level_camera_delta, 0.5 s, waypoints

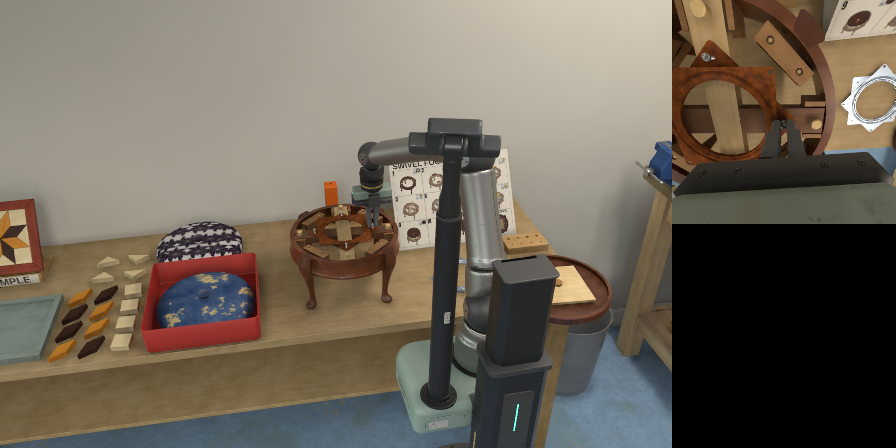R 65 1007 1599, 0 100 0, 99 0 15, 8. Base. Camera 1224, -2 53 85, 100 5 0

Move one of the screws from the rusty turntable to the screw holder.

R528465508500500500492
